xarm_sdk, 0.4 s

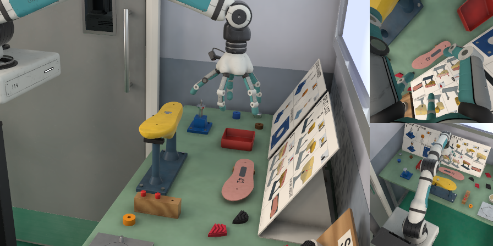R 759 143 1088, 1 0 -100, 100 -3 1, 158, tips 0 -119 127, 50 -16 147, 51 69 147, -55 76 145, -50 -16 147. Base. Camera 924 -1108 1521, -22 90 -37, 97 25 3
arm.set_servo_cartesian([758.6, 143.2, 1088.4, 179.7, -0.1, 88.1])
arm.set_gripper_position(850)
arm.move_thumb(0.0, -118.9, 127.2)
arm.move_index(50.2, -16.4, 146.7)
arm.move_middle(50.5, 69.3, 146.9)
arm.move_ring(-54.9, 75.5, 144.9)
arm.move_little(-49.9, -16.1, 146.7)
base.move(0.0, 0.0, 0.0)

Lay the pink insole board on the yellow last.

arm.set_servo_cartesian([768.2, 144.4, 1019.4, 179.7, 0.0, 88.1])
arm.move_thumb(0.0, -118.6, 127.8)
arm.move_index(50.7, -16.0, 146.8)
arm.move_middle(50.3, 69.1, 146.7)
arm.move_ring(-54.7, 75.5, 145.0)
arm.move_little(-50.2, -16.3, 146.8)
base.move(0.1, 0.0, 0.0)
